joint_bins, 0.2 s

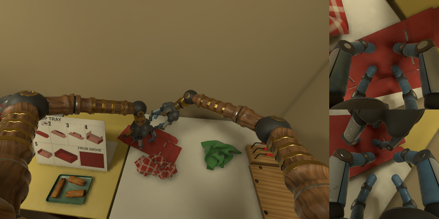R joints 23 66 -96 67 112 -52 20, 744 107 92, -10 70 -71, 99 14 0, 62, tips 0 -41 179, 41 0 179, 0 40 179, -40 0 179. L joints 39 80 -118 97 76 -65 -26, 645 180 25, -1 1 -100, 0 100 1, 62, tips 0 41 179, 40 0 179, 0 -41 179, -40 0 179. Torso joints 479. Base. Camera 120 7 864, 69 5 -72, 8 -100 0

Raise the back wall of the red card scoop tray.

125 144 119 131 116 122 145 81 128 128 128 128 128 128 128 128 128 128 128 128 128 128 128 128 128 128 128 81 128 128 128 128 128 128 128 128 128 128 128 128 128 128 128 128
